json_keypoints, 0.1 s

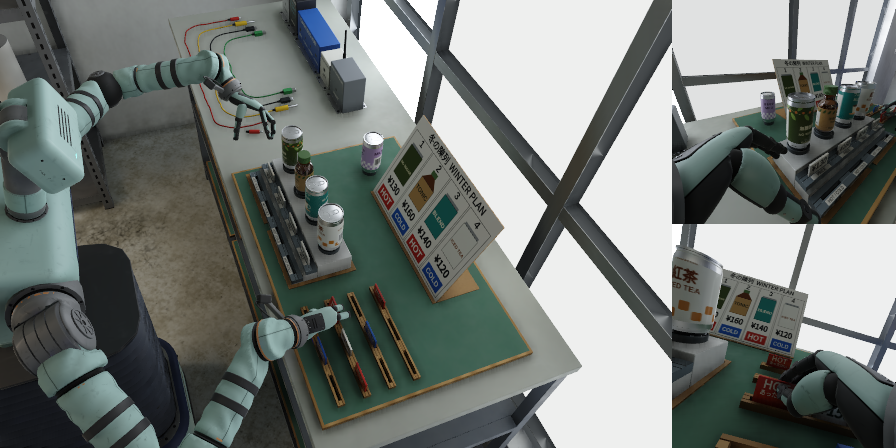R 602 -240 39, 42 46 -78, 91 -25 33, 0, tips 16 49 97, 18 60 106, 2 59 105. L 579 272 115, -18 -68 -71, -97 26 0, 74, tips 13 5 105, 18 -80 107, 4 -84 106. Base. Camera 357 -796 1089, 25 58 -78, 93 -35 4
{"right": {"points": [552.2, -295.4, 133.3, 593.0, -237.4, 36.0, 611.2, -242.5, 42.6], "thumb": [15.6, 49.4, 96.9], "index": [17.6, 60.3, 106.4], "middle": [2.5, 59.1, 105.4]}, "left": {"points": [600.4, 354.6, 199.8, 533.3, 284.5, 114.9, 624.4, 260.4, 115.1], "thumb": [12.9, 5.1, 104.7], "index": [17.6, -79.9, 106.9], "middle": [3.5, -83.8, 105.5]}, "base": [0.0, 0.0, 0.000]}

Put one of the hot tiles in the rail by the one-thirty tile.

{"right": {"points": [550.8, -292.1, 149.0, 591.7, -234.1, 51.8, 609.9, -239.1, 58.4], "thumb": [16.7, 56.4, 92.4], "index": [17.4, 55.4, 105.8], "middle": [3.1, 57.0, 104.9]}, "left": {"points": [600.5, 354.5, 199.8, 533.2, 284.5, 114.9, 624.7, 260.3, 115.1], "thumb": [13.0, 5.2, 104.7], "index": [17.9, -83.9, 105.7], "middle": [3.6, -84.0, 105.5]}}
